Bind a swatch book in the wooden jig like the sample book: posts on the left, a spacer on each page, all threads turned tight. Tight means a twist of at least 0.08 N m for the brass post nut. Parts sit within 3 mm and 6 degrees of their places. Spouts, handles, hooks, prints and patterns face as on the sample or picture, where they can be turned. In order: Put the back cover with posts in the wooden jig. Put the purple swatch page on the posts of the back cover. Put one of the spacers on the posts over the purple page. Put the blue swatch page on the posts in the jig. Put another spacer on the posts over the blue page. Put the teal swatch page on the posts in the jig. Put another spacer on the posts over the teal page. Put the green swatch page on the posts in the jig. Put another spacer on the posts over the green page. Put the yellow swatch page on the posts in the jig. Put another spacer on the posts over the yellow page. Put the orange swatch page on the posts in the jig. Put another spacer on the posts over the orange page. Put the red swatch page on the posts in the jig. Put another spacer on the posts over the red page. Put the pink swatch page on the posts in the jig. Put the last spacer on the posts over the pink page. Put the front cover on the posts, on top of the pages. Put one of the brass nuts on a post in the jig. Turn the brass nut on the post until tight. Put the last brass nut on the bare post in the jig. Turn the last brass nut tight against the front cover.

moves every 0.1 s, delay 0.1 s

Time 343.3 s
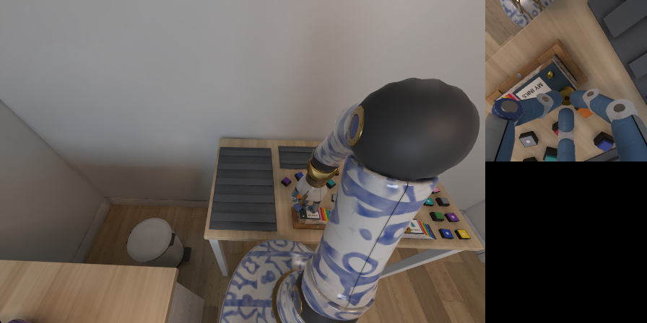C551 R556662337500600500445500584011t500486646i512507647m488507647e543533289

R500500500500446500500
R500500500500447500500
R500500500500446500500
R500500500500446500500
R500500500500446500500
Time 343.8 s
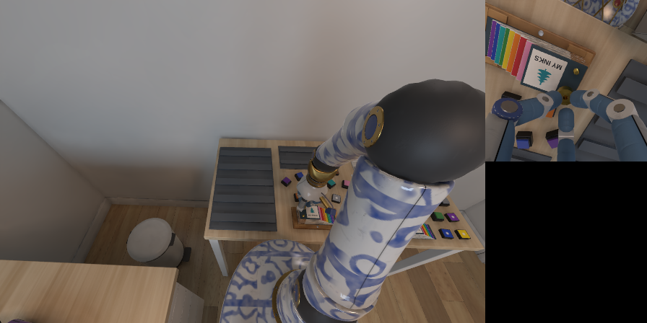C551 R555661337500600500400500495011t500486646i512507647m488507647e546533289

R500500500500446500500
R501504500500458499500
R500510500500480500500
R500510500e499503510
Re497502505
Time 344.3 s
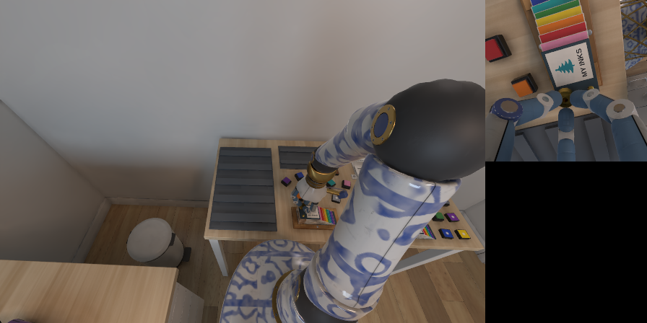C551 R555664337500600500427500432011t500486646i512507647m488507646e548534291

hold
hold
Rm500500501
R500504500500512499500t500501501
R500503500500533499500
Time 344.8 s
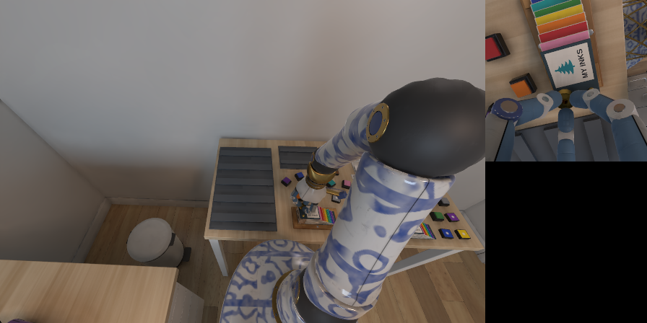C551 R555664337500600500422500437011t500486646i512506647m489507646e547534291

R501503499500547500500i500501500
R501504499500552500500m499500501
R500504499500552500500
R500503499500553500500
R500503499499553500500t500499500m499499501
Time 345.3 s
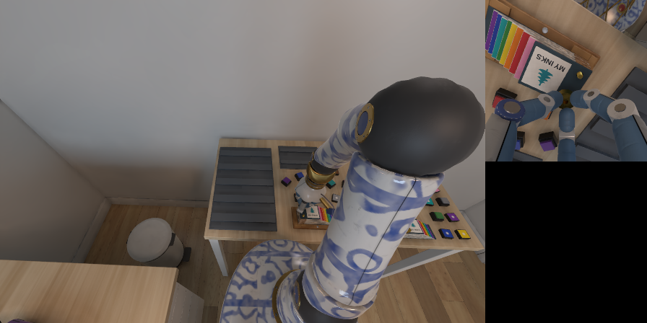C551 R555664337500600501403500526011t500487647i512507646m489508646e544534292

R500504499499552500500i499500500
R500504499500552500500
R500503499500552500500t500499500m498498501
R500503499500553500500
R500503499500553500500
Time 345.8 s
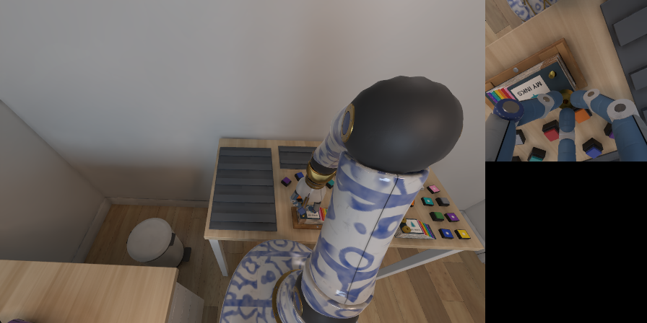C551 R555664337501600501467500594011t500487647i512507647m489507646e540534293

R500503498500553501500
R500504498500553501500
R500504498499552500500
R500503498499552500500m497498501
R500503499500552500500
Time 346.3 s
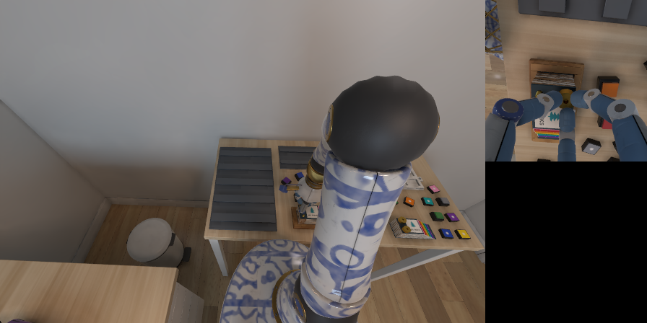C551 R556664337501600500561499580011t500487646i512507647m489507646e536535294

R499503499500553501500m497497501
R499503498500552501500
R499503498500552500500
R499504499500553500500m496497502
R499503499500552500500
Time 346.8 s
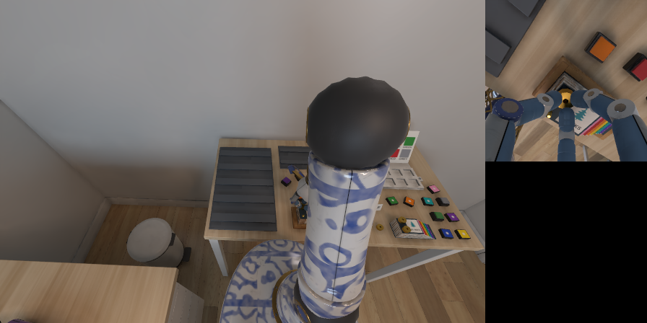C551 R556664337500600500600500493011t500486647i512507647m489507646e530536295

R499503499500552500500i498500500
R499503499500553500500
R499503500500553500500m495498502
R498503500500552500500
R499503500500552500500m495499502
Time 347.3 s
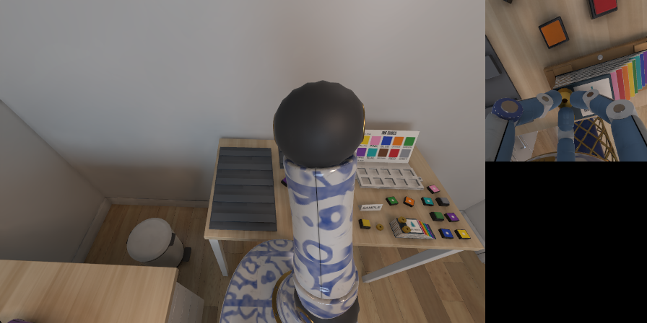C551 R556664337501600500550499413010t500486647i511507647m489506646e521539298

R499503500501552500500m495499502
R499503501501553500500t500501500
R500503500500552500500i500499500m497500501
R500502500500540500500
R499502500500519500500m500500499
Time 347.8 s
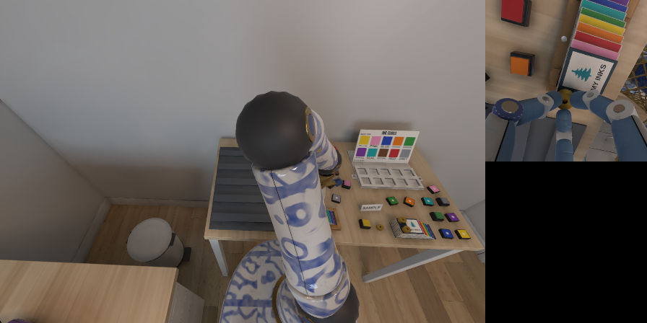C551 R556664337500600500462500407013t500487646i511507646m484506648e511544301

R500503500500506500500m502500499
hold
Rm503501499
R500498500500500500500t500493501i506503501m498504499
R500495500t500489500i510505500m495506498
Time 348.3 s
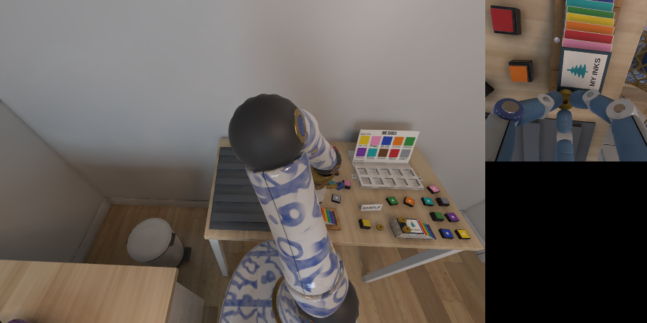C551 R556664337501600500458500409014t500486647i512507647m485507647e510544300

R500496500500489501500t500489500
R500498500500468501500t500496500i504503500m497502500
R501499500500454500500i501501500
R500499500500450500500t500502500i499500500
R500500500500461500500
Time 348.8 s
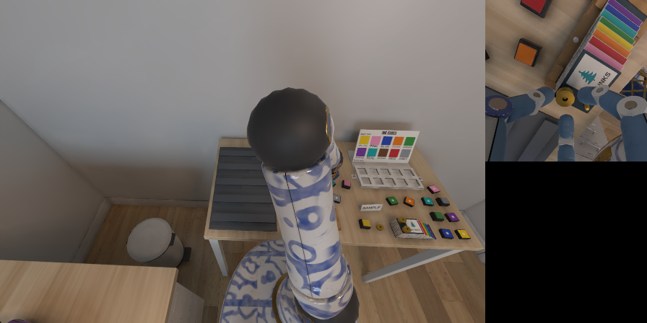C551 R556663337500600500519500402029t500477647i520511647m481511646e519539297

R500500500500482500500
hold
R500500500
hold
R500502500
R500505499
